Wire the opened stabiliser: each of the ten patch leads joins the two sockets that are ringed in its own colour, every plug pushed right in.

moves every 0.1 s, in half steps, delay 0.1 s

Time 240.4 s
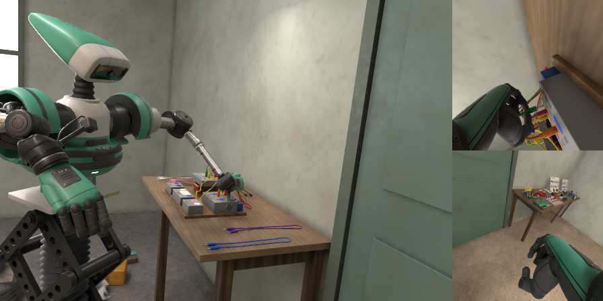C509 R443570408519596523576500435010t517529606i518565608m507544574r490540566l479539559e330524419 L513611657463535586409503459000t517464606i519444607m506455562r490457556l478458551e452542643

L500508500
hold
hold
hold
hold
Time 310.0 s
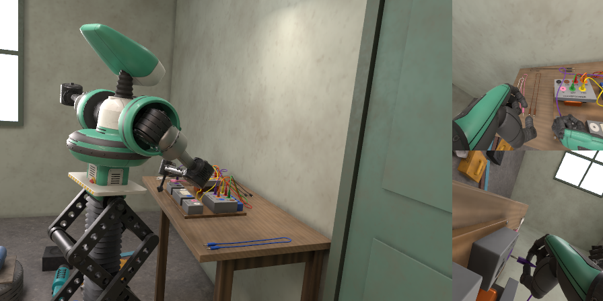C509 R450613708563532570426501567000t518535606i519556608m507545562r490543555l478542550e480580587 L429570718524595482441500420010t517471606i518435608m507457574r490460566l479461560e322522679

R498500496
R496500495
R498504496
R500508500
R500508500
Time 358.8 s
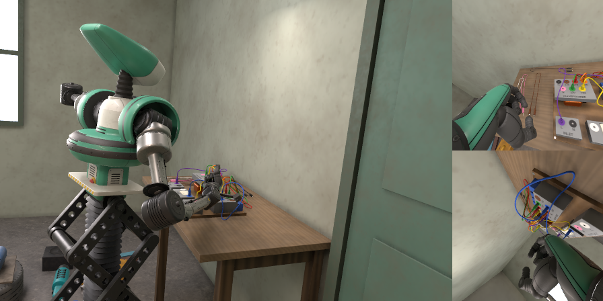C509 R500579620496424565509565576010t517529606i517565608m507543574r490540566l479539559e463586494 L429570718524595482441500420010t517471606i518435608m507457574r490460566l479461560e322522679

R544476464486494439500
R542478463486492439500
R542478463484492440500
R542478463481492441500e541436481
R541478465480492442500e538432481
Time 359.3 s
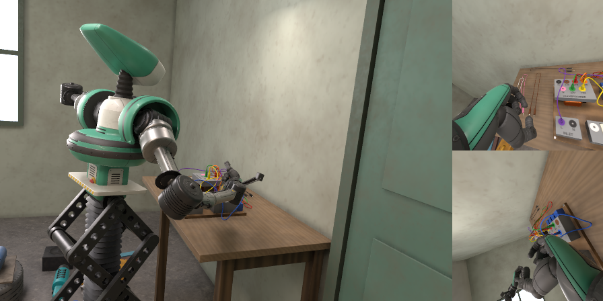C509 R509574611455447571540559570010t517529606i517565608m507543574r490540566l479539559e475574489 L429570718524595482441500420010t517471606i518435608m507457574r490460566l479461560e322522679

R540480464478492441500e531434484
R539482465475492442500
R536482466474492443500
R536484466471492444500
R536486466470492446500
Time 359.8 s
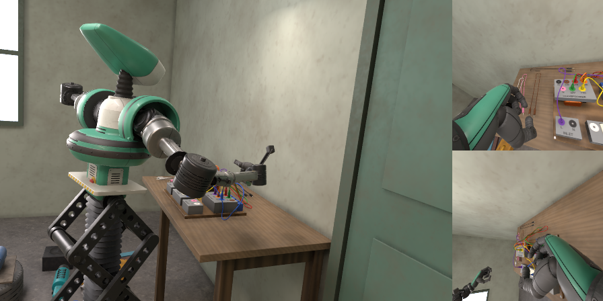C509 R519571602433493574564545562010t517529606i517565608m507543574r490540566l479539559e482557485 L429570718524595482441500420010t517471606i518435608m507457574r490460566l479461560e322522679

R533486466468492446500
R532486468465494447500
R532488468464496449500
R532490468463498450500
R529492469461500449500
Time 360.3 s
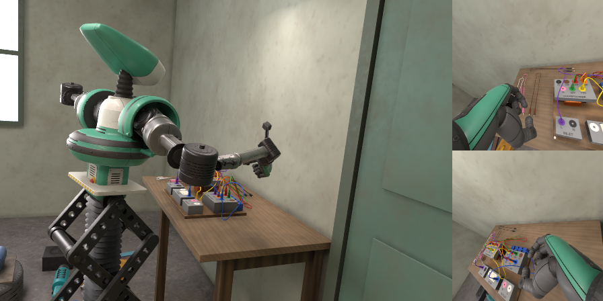C509 R528570593439546564578527556010t517529606i517565608m507543574r490540566l479539559e484550484 L429570718524595482441500420010t517471606i518435608m507457574r490460566l479461560e322522679

R529494469458502450500
R528496470457504452500
R527496472460506455500
R523498474464506460500
R518500478471506467500
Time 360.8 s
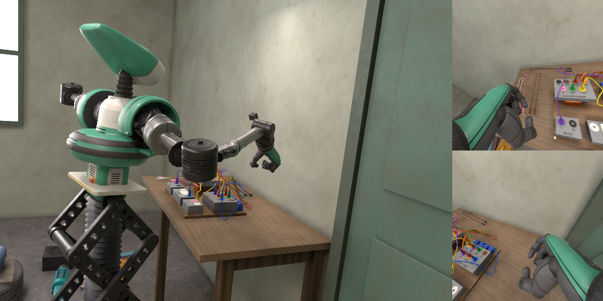C509 R537570584470586541588509547010t517529606i517565608m507543574r490540566l479539559e484547484 L429570718524595482441500420010t517471606i518435608m507457574r490460566l479461560e322522679

R513500487481506478500
R506500494489504488500
R504500498
hold
hold
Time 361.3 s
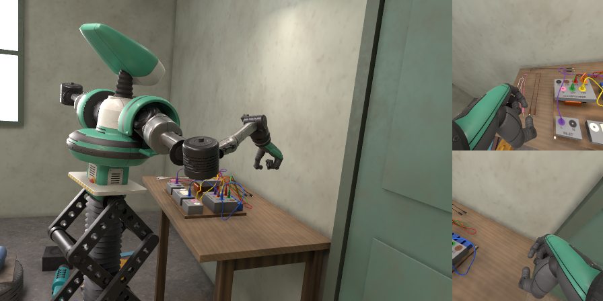C509 R541570580487595527591500542010t517529606i517565608m507543574r490540566l479539559e485546484 L429570718524595482441500420010t517471606i518435608m507457574r490460566l479461560e322522679

hold
B500502498
B500507492
B500516483
B501525474
B502534465
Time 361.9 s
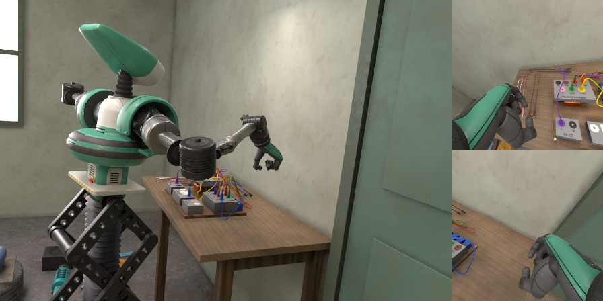C509 R540571578488595528592500540010t517529606i517565608m507543574r490540566l479539559e481546484 L431570718523596482439500421010t517471606i518435608m507457574r490460566l479461560e322522684

B503542457
R497498505 B503548450
B503553445
B504556441
B504558438
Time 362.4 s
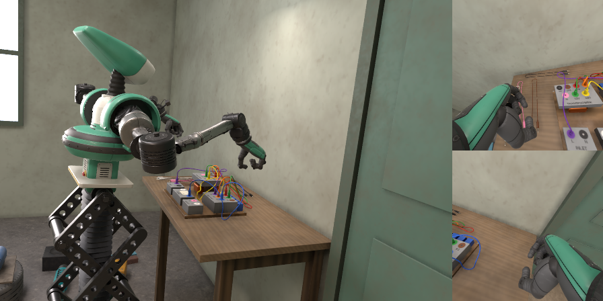C509 R525570576492595529597500525010t517529606i517565608m507543574r490540566l479539559e453546491 L440570731520596478427500432010t517471606i518435608m507457574r490460566l479461560e327522713

B504558437
B504558438
B504556441
B504552445
B503547451
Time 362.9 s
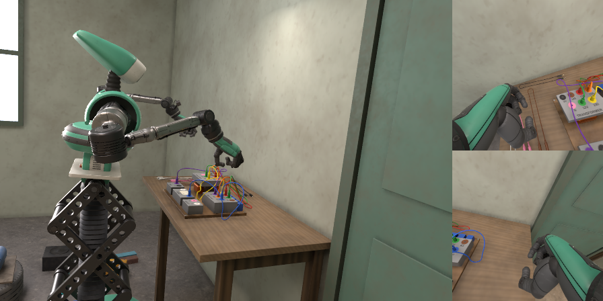C509 R504570575499595530600500503010t517529606i517565608m507543574r490540566l479539559e415546508 L456570745515595474414500450010t517471606i518435608m507457574r490460566l479461560e343522752

B502541458
B501533465
B501524474
B501515483
R502502494500500500500 B500507493
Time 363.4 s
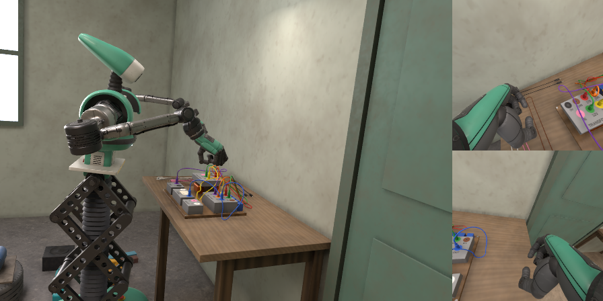C509 R491570577503595530599500488010t517529606i517565608m507543574r490540566l479539559e394546523 L468570752511595472407500463010t517471606i518435608m507457574r490460566l479461560e357522775

hold
hold
hold
hold
hold
